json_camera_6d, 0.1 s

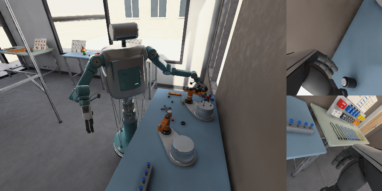R -315 189 849, 3 85 52, 26 50 -83, 59, tips 15 10 124, 21 84 125, 4 84 126. L 642 -47 1538, 15 70 70, -88 -23 42, 46, tips 15 -16 125, 21 -77 125, 4 -78 125. Base. Camera 852, -3 -85 -53
{"right": {"position": [-0.315, 0.189, 0.849], "rotation": [0.966, -0.158, 0.205, 0.257, 0.501, -0.826], "gripper": 0.059, "thumb": [0.015, 0.010, 0.124], "index": [0.021, 0.084, 0.125], "middle": [0.004, 0.084, 0.126]}, "left": {"position": [0.642, -0.047, 1.538], "rotation": [-0.457, 0.677, -0.577, -0.877, -0.234, 0.421], "gripper": 0.046, "thumb": [0.015, -0.016, 0.125], "index": [0.021, -0.077, 0.125], "middle": [0.004, -0.078, 0.125]}, "base": [0.000, 0.000, 0.000]}

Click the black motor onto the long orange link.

{"right": {"position": [-0.315, 0.189, 0.849], "rotation": [0.966, -0.158, 0.205, 0.257, 0.501, -0.827], "gripper": 0.059, "thumb": [0.015, 0.009, 0.124], "index": [0.021, 0.083, 0.125], "middle": [0.004, 0.084, 0.126]}, "left": {"position": [0.642, -0.046, 1.538], "rotation": [-0.457, 0.678, -0.576, -0.876, -0.231, 0.423], "gripper": 0.046, "thumb": [0.015, -0.017, 0.124], "index": [0.021, -0.077, 0.125], "middle": [0.004, -0.078, 0.125]}, "base": [0.000, 0.000, 0.000]}
